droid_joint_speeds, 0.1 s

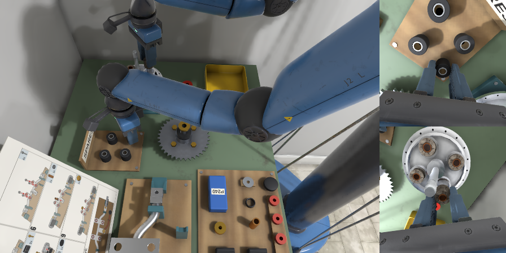R joints -22 29 72 0 -101 147, 569 -15 150, 0 0 -100, 82 -57 1, 27. L joints -4 19 68 0 -87 -127, 545 183 35, 0 0 -100, 76 -65 0, 27. Torso joints 820. Base. Camera 273 512 676, 16 -54 -83, -94 -33 4

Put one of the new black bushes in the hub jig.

[0.00, 0.02, -0.04, 0.00, 0.02, 0.00, 0.82, 0.00, 0.00, 0.00, 0.00, 0.00, 0.00, 0.82, -0.001, 0.000, 0.000, 0.00]
